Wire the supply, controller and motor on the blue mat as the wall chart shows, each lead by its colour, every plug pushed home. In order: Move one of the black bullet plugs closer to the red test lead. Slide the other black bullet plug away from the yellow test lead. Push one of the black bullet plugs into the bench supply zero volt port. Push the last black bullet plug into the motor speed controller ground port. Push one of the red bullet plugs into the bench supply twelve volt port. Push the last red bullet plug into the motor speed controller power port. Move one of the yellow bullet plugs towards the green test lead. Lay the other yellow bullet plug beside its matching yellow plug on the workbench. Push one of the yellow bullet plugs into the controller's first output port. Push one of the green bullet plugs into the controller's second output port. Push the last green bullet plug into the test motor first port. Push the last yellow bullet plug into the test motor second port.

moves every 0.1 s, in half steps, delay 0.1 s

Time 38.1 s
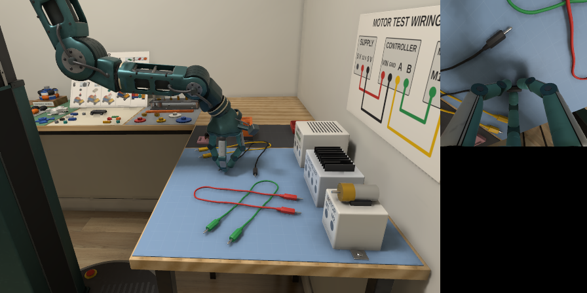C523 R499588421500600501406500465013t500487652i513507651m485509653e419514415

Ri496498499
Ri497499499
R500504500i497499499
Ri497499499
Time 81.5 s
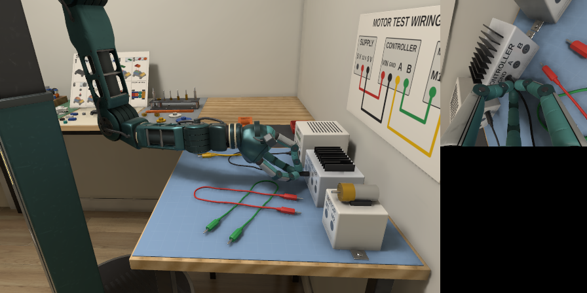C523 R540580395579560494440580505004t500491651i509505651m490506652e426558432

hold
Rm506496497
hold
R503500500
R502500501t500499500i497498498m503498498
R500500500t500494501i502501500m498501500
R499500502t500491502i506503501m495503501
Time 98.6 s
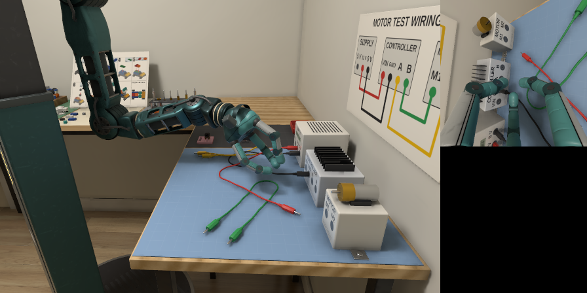C523 R526573387560563450452578541023t500480653i517510652m483510652e420559437

R497500479498506499500
hold
R500500500
hold
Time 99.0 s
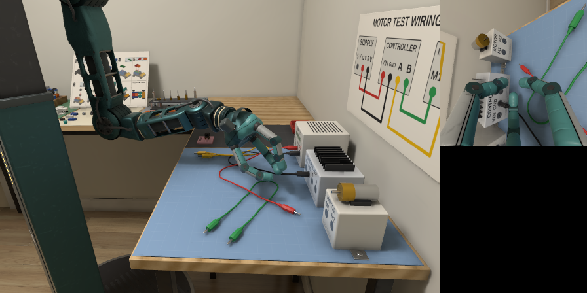C523 R526573383558562447455579542023t500480653i517510652m483510652e421559436

hold
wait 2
R508510478500498500500
R520524456
R522540447500498500500
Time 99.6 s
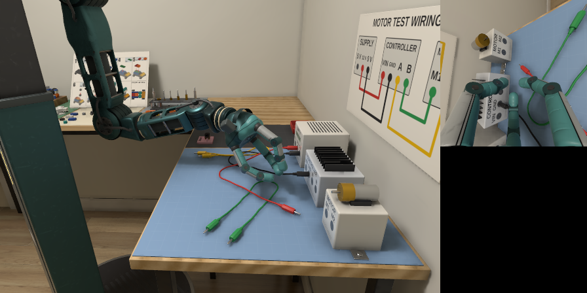C523 R527574380559562447454579541023t500480653i517510652m483510652e423558435

R519550453497496500500
R511546472
R504534490500500500500
R500524497
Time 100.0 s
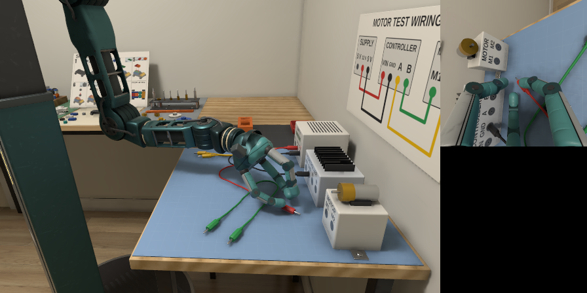C523 R531583372559561448453579540023t500480653i517510652m483510652e427558433

R500514500t500503499i498499500m502499500
R500508500t500506499i496498500m504498500
R500506500t500505500
R500506500t500504500i496498500m503498500
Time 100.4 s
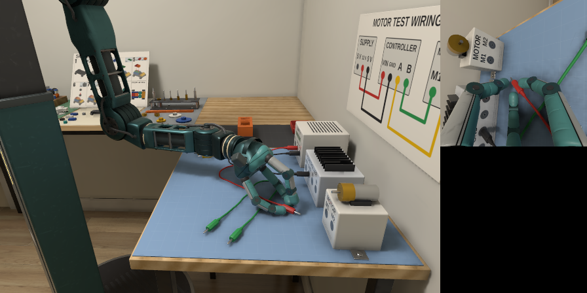C523 R531587371559561448454579540017t500484652i515509652m485509652e428558433

Rt500504500i496498500m503498500
Rt500503500i499499500m501499500
R500506497t500502499i497498498m503498498
Rt500504497i493496495m507496496
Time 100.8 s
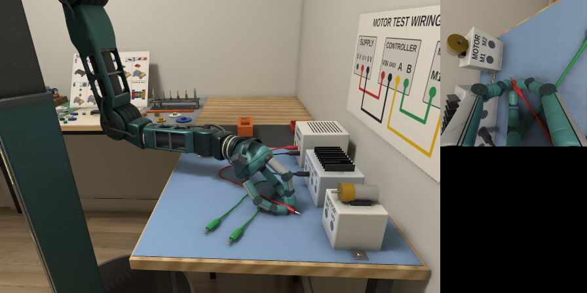C523 R531587372559561448454579540011t500488652i513507653m487508652e428558433

Rt500505497i490495495m509495495
Ri491495495
Rt500502499
hold
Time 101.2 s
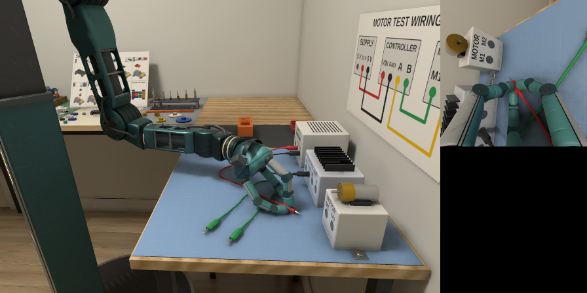C523 R531587371560561448454579540006t500493649i512507651m488507651e428558433

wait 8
R498492499
R500480500500498500500t500503498i487493493m513493493
R500474506497492497500t500504497i486492491m514492492
R498478511494484498500t500504498
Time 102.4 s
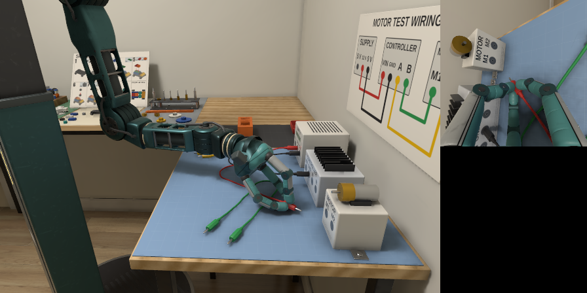C523 R531584372561561449453580538004t500495647i511507651m488507651e427558433

R496480520491478498500
R496482529491472498500i486492492m514492492
R494488534492468501500
R493490539493468502500
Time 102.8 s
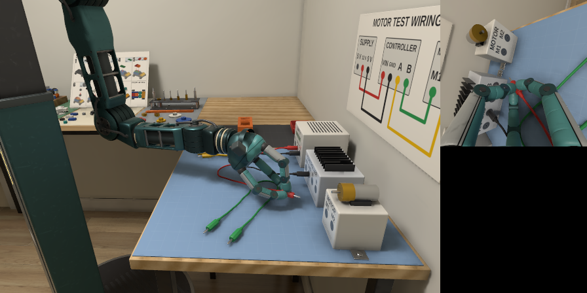C523 R531580378571557459447582523003t500496647i511507651m488507651e421559435

R493484542493470502500
R496474544490470502500
R498468551490470502500
R501466559490470502500
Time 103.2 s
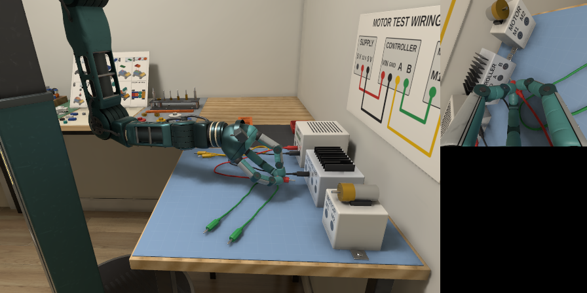C523 R530576387577556470443582508003t500496647i511507651m488507651e418559437

R509476569489472504500
R518492571489474504500
R522514557490478505500
R524530537492484506500
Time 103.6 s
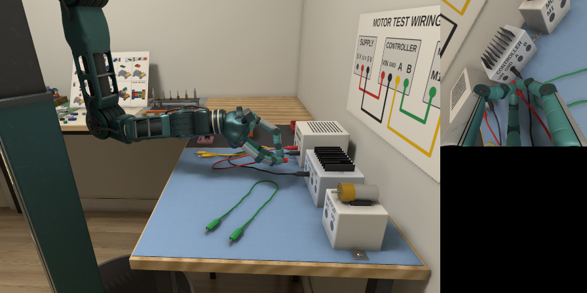C523 R532573401580557481441580489003t500496647i511507651m488507651e415559438

R522532517493490508500
R517528502
R508516497499498502500
hold
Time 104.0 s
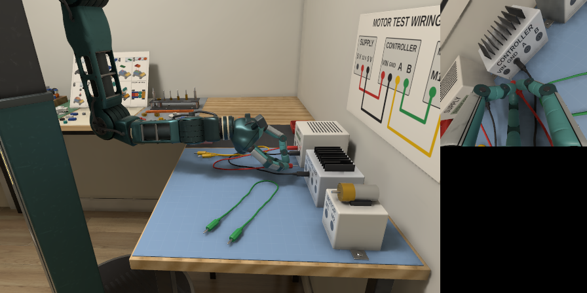C523 R536579405579559484439577482003t500496647i511507651m488507651e419559436

Rm515493492
Ri485493492m515493492
Ri485493492m515493492
Ri485493491m515493491
Ri485493491m515493491
Ri485493491m515493491
Ri485493491m515493491
Ri485493491m515493491
R502500501t500502499i483492490m517492491
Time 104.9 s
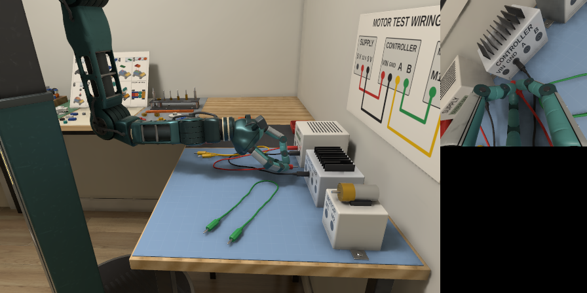C523 R536580404579559484439577482003t500496647i511507651m488507651e419559436

R510502501t500503498i482491489m518491489
R517502499t500504498i481491488m518491489
R518502497i481491488m518491489
R515500497t500503498i481491488m519491488
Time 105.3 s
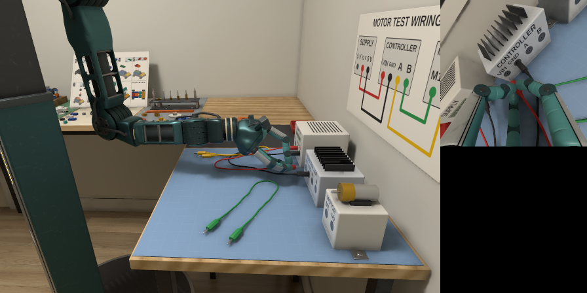C523 R539580404579559484439577482003t500497647i511506651m488507651e422559435

R513498498i481491488m519491488
R511500499i481491488m519491488
R511500499i481491488m519491488
R510500501i481491488m519491489
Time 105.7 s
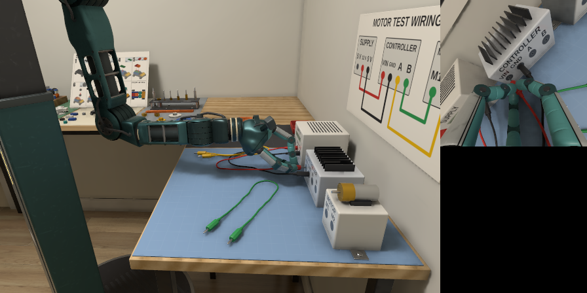C523 R542580404579559484439577482003t500497647i511506651m488507651e423558435

R508500499i481491488m519491489
R508500499i481491488m519491488
R508500499t500502499i481491488m519491488
R507500501i481491488m519492488
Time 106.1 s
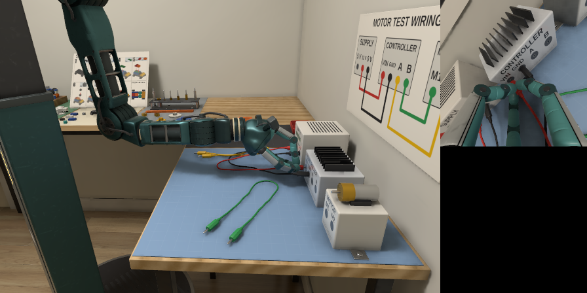C523 R543580404579559484439577482003t500497647i511506651m488507651e425558434

Ri481492488m519492488
Ri481492489m519492489
Ri481492489m519492489
Ri481492489m519492489
Ri481492489m519492489
Ri481492488m519492488
Ri485494492m515494492
R502500501t500501500i495498498m505498498
R499500502t500499500i501500500m499500500
Rt500498500
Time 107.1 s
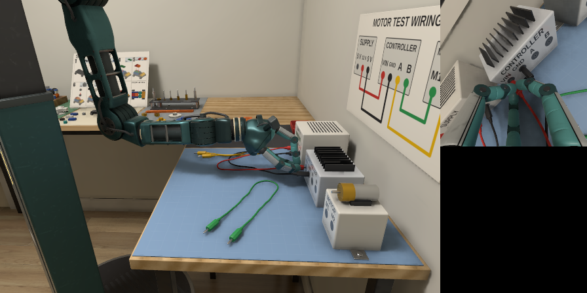C523 R543580404579559484439577482003t500497647i512507651m488507651e425558434

R497502500500502503500i501501500m499501500
R492504501500504500500t500498500
R485506503500504500500
R482508500500506500500i500500499m500500499
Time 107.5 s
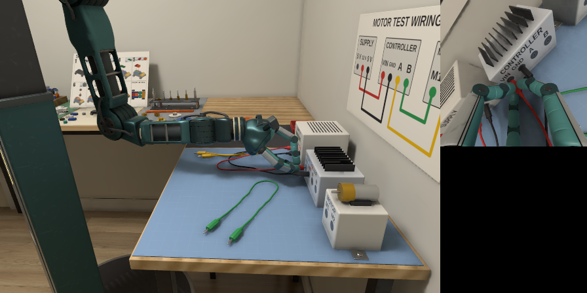C523 R542580404579559482438577483008t500495647i514508652m486508652e423558435

R484506500500506497500
R490504499
R494504500500502500500m501499500
R498502499
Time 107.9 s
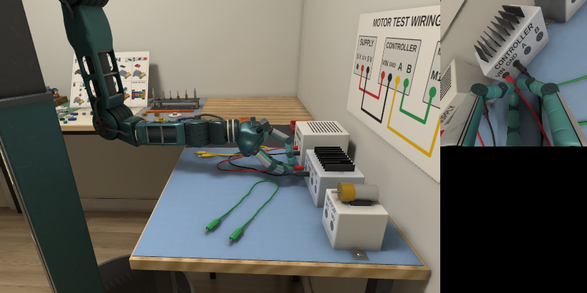C523 R539581404579559480438577485008t500493647i513508651m486508651e421559436

Rt500491505i501501502m499501502
Ri499499502m501499502
hold
Ri496498500m504498500
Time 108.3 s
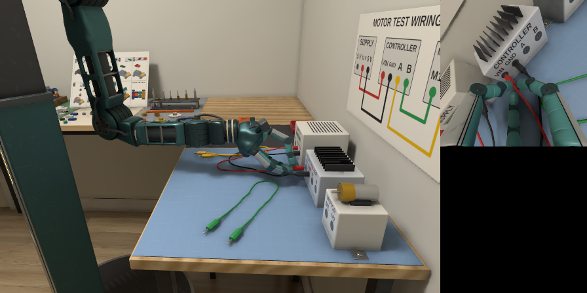C523 R539581404578559480438577485013t500487651i514508652m486508652e421559436

Rt500504499i495497498m505497498
Rt500515492i482490488m518490488
Rt500527484i470483475m530483475
Rt500528482i468482471m532482471
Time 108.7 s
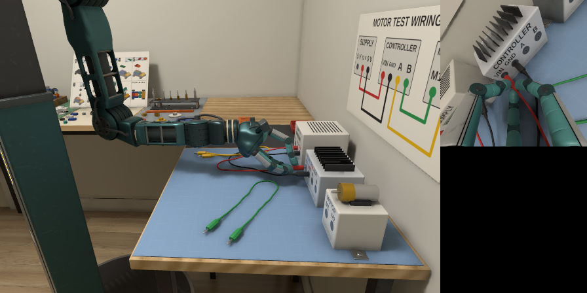C523 R539581404578559480438577485006t500487651i509505651m491505651e421559436

Rt500527481i467481469m533481469
Rt500522484
Rt500519487i468482471m532482471
R500504500
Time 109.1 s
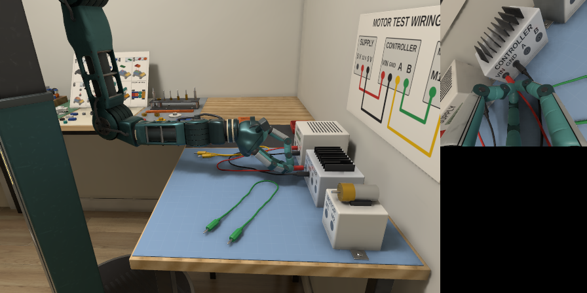C523 R539581404579558480439577485000t500496646i508505651m492505651e421559436

hold
R503500500
R507498501t500517489i469482472m531482472
R513496501
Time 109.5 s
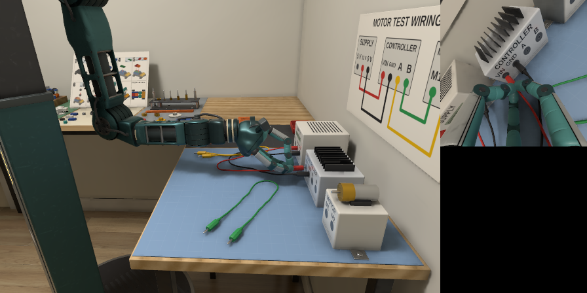C523 R539581404578559480438577485000t500497646i508505651m492505651e421559436

R517496502t500516489i470483473m530483473
R518498500
R521498500t500515491i471483475m529483475
R518498500t500514491
